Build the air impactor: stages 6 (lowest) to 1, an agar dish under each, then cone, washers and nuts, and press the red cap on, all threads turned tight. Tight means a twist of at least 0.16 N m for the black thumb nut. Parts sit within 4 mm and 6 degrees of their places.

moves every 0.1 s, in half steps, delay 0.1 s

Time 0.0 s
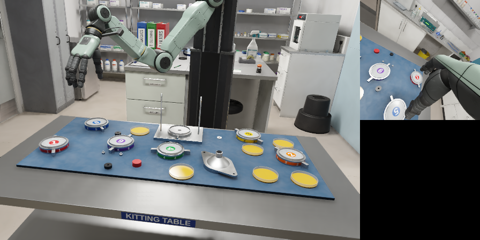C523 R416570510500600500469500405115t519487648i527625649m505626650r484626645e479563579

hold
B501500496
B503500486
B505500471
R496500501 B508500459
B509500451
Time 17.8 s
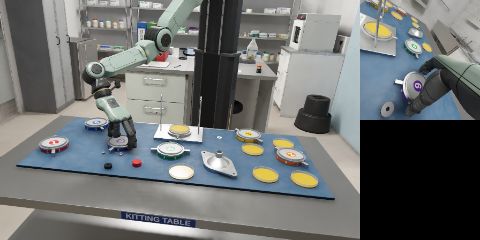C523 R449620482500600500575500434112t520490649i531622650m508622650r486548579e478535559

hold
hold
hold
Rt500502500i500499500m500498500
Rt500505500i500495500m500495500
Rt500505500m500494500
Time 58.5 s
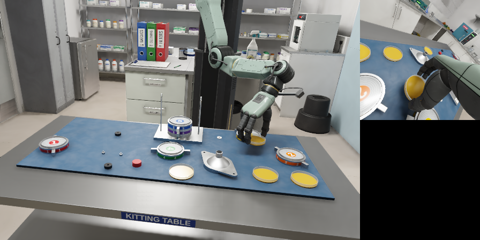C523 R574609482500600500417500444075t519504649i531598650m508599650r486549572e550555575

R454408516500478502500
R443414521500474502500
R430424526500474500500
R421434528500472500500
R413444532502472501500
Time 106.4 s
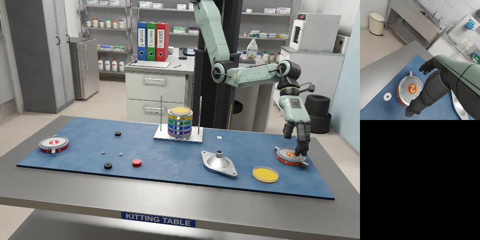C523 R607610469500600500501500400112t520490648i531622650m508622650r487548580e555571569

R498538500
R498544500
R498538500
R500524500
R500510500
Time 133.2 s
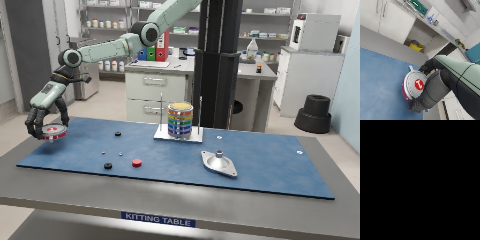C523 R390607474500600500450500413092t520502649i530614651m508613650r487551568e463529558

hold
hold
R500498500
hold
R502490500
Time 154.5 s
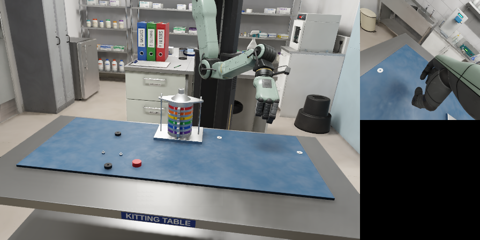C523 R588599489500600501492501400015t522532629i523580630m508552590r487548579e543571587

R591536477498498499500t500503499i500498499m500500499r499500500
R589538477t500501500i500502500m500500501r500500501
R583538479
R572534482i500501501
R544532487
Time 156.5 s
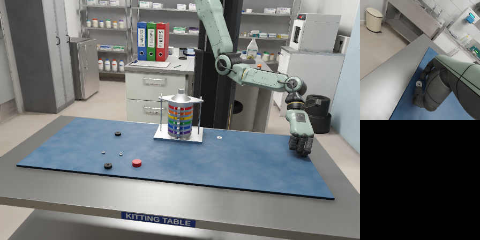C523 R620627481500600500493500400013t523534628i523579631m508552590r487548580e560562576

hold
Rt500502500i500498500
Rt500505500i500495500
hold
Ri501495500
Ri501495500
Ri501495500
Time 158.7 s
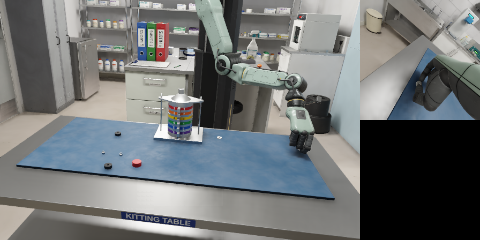C523 R619623481500600500493500400005t523538628i524571630m508553580r487550572e559562576

R428452518i500498500m500500501
R411452523502502500500
R403452525t500503499
R403454525t500504499i500497499m500500499
R403456525500502502500i501496498r500501499
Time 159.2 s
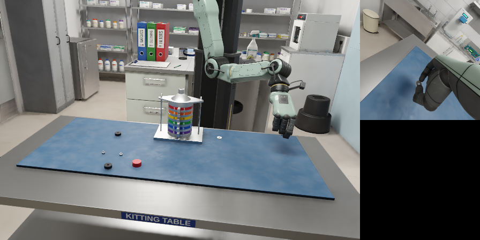C523 R600610486501600500492500400004t523539628i524571631m508552582r487550573e547569585

R403456525m500501498r500501498
R403454525i501495498m500501498
R403454525m500501498r500500498
R403454525502502501500t500504498
R401456525
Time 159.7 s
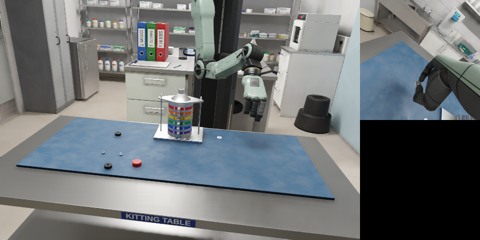C523 R573597493501600499491499400004t522539629i524570631m508553579r487550570e535573595

R403456525500502502500
R403454523
R401454523502502501500
R401454525502502501500
R405456524
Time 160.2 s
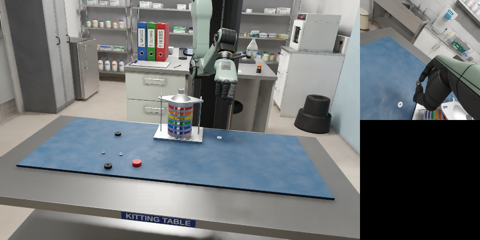C523 R546584500501600500489500401004t522539629i524570631m508554579r487550570e529574601

R410458521500502502500
R422468518
R447490511
R470510505
R488512503
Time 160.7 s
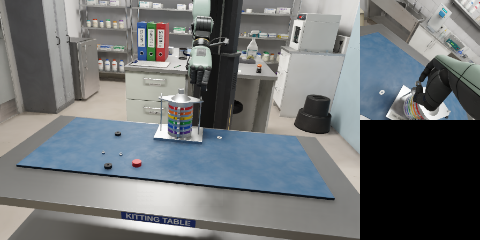C523 R525576506501600500489500401004t522539629i524570631m508554579r487550570e526575601

Rt500503499i500497499
Rm500499501r500500501
Rm500499502r500500502
R498502499m500499503
R498510499r500499502
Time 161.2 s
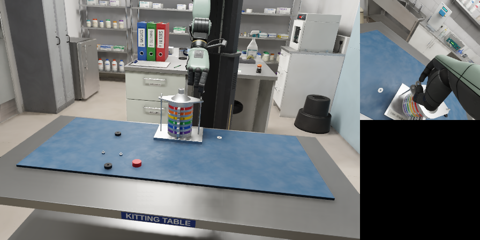C523 R523577506500600500488500401004t522539629i524570631m508553580r487550571e526575603

R496518501
R498520500
R498520500
R500516500
R500514500
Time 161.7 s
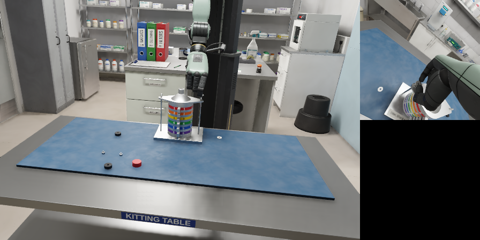C523 R522581506500600500488500401003t522539629i524570631m508552582r487549572e526575606

R500514500
R500514500
R500512500
R500510500
R500506500
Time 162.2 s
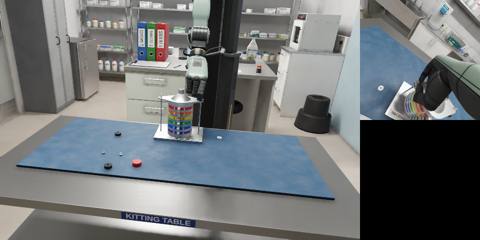C523 R522585506500600500488500401003t522539629i524570631m508552582r487549572e526575608

hold
R500502500
hold
Rt500502499i500499499
R500500500t500501500i500499500
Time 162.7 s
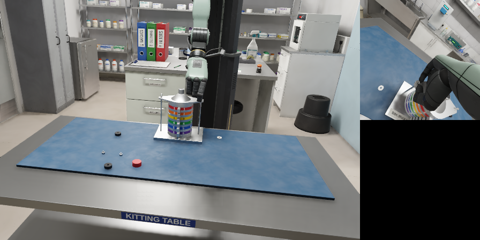C523 R522586506500600500488500401003t522539629i524570631m508552582r487549572e526575609

R500498500t500499500i500501500
hold
R500494500t500498500i500502500
R500484500t500496500i499506500m500500503r500499503
R506476500t500494500i499508500r500499505
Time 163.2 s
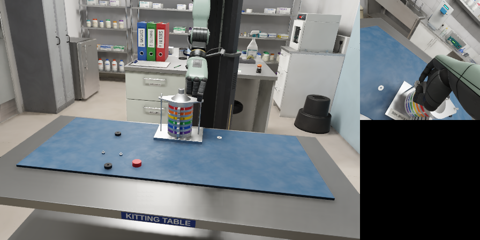C523 R522586506500600500488500401005t522538629i524571631m508552582r487549572e526575608

R525472502500496500500t500496500i499507499r500499505
R548478502500494500500t500499500m500500505r500500504
R573496502500490500500m500500505
R585518503500488500500
R575548504500488498500r500500501
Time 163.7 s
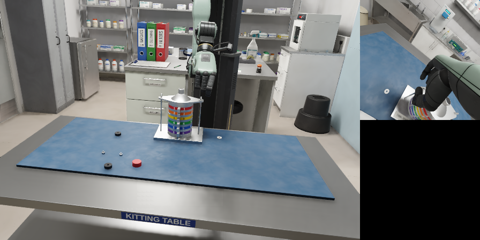C523 R533581506500600500493500400013t522534629i523579630m508552588r487548579e526575606

R557572504501488498500
R530590503500492498500
R509600502500496498500
R500598502
R500588500
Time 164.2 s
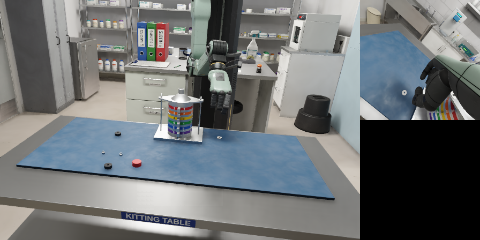C523 R546601507500600501502501400013t522534629i523580630m508552589r487548580e526575615

R498566500
R498542500
R498520500
R498506500
hold
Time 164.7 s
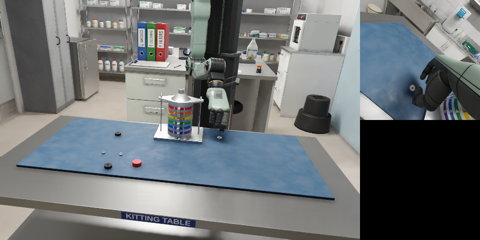C523 R546616507500600501502501400013t522534629i523580630m508552589r487548580e525575620

R500500500
R500504500
R500520500
R500536500
R500542500
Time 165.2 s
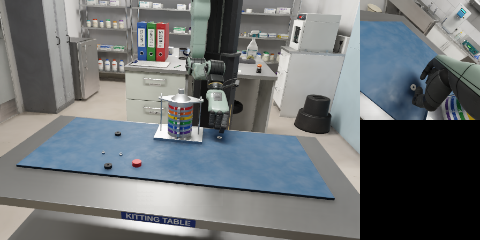C523 R546619507500600501502500400013t522534629i523580630m508552589r487548580e525575621

R500538500498500500500
R500528500
R500520500
hold
hold
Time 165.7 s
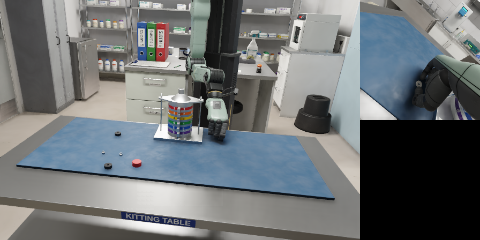C523 R546627507500600500502500400013t522534629i523579630m508552589r487548580e524575622

hold
Rt500504500i500497501
Rt500505500i500496501
Ri500495500
Ri501495500
Ri501495500
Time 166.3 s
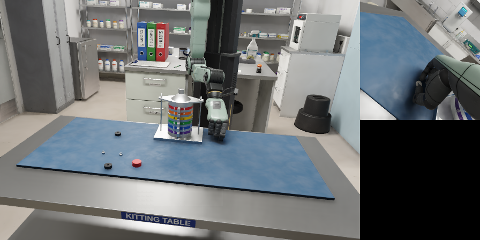C523 R546627507500600500502500400007t522538629i523576631m508552589r487548580e524575622

Rt500501500i501495500
Rt500502500i500495500
Rt500502500i500495500
Rt500500499i500498499
Rt501502498i501497498m500500496r500500497
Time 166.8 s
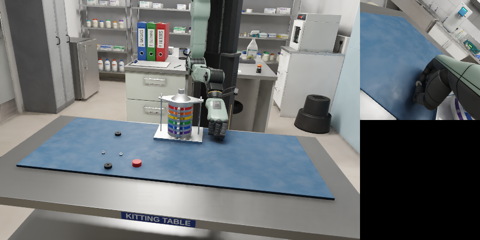C523 R546627507500600500502500400004t522539630i524571632m508552589r487548580e524575622

Rr500500496
Rt501505498i501495498m500500496
Rt500505498m500500496r500500496
Rm500500496
R500500500m500500496r500500497
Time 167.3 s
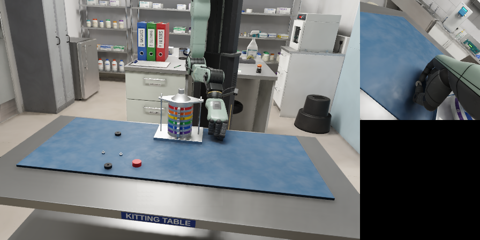C523 R546627507500600500502500400004t523538629i524571631m508552583r487548574e524575622

R500494500m500500496r500501497
R500486500
R500476500
R500466500m500501499r500501498
R500444500
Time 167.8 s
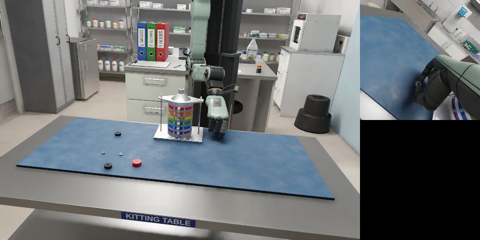C523 R545623507500600500502500400004t522538629i524571631m508553579r487549571e524575622

R500422500
R502406500
R501396498
R498392499
R494392500502502500500
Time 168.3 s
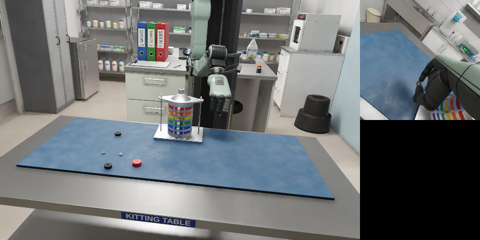C523 R546599507500600499502499400005t522538629i524571631m508553578r487550569e525575617

R480396501
R461402502502504501500
R439420503502506501500
R418440502502506500500
R402460504502506500500
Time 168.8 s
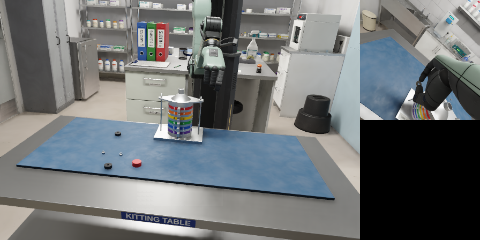C523 R535574508500600500498500400005t522538629i524571631m508553578r487550569e527575603

R394478506500506502500
R392492507500506502500
R392498505500506502500
R392502505500506502500
R392502505500506502500
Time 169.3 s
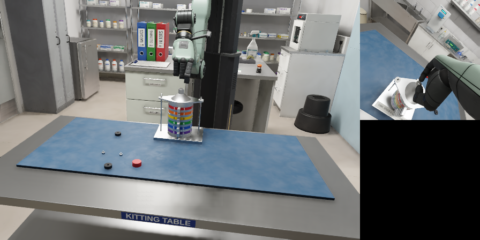C523 R506570509501600500493500400005t522538629i524571631m508553578r487550569e522574598

R402508504
R417520505500504502500
R443532504
R474536503500502502500
R494528501500502502500
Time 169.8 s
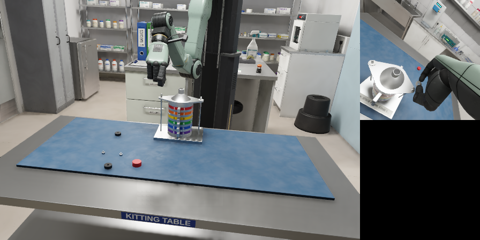C523 R484575511501600500489500401005t522538629i524571631m508553578r487550569e516573596

hold
hold
hold
R498502500
R500508500
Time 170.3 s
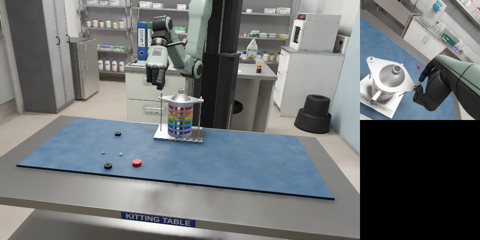C523 R484577511500600500489500401005t522538629i524571631m508553578r487550569e517574598

R500516500
R500520500
R500520500
R500516500
R500514500
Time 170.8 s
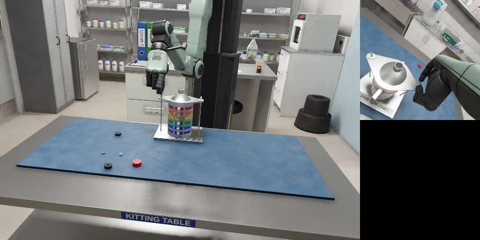C523 R484582511500600500489500401005t522538629i524571631m508553578r487550569e519574601

R500512500
R500514500
R500514500
R500512500
Rt500504499r500501500
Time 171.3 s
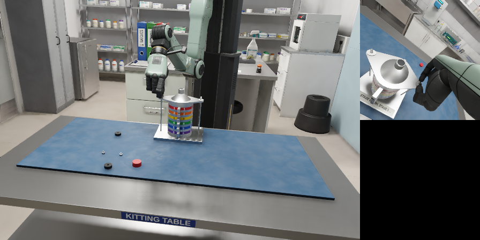C523 R484586511500600500489500401005t522538629i524571631m508553578r487550569e520574603

hold
R500500500
hold
Rt500504498i501497498
Rt500501499i500499499
R500498500t500499500i500501500
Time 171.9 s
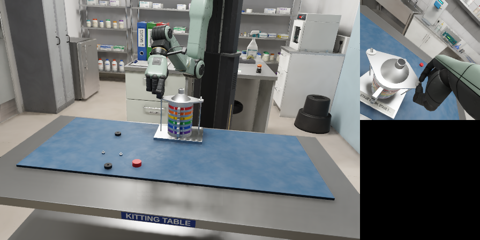C523 R484586511500600500489500401005t522538629i524570631m508553578r487551569e520575603

hold
R500496500t500498500i500501500
R500488500t500497500i499505500m500499504r500499503
R500480500t500494501i499508500m500499507r500499506
R500468500t500497500m500499508r500499507
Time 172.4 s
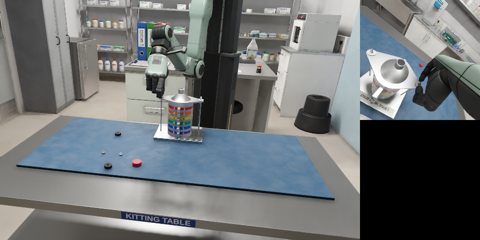C523 R484585511500600500489500401007t522536629i524572631m508553579r487551570e520574603

R500458500m500500507r500499506
R500460500t500501499r500499504
R500472500r500499503
R500486500m500500501
R500494500m500500501
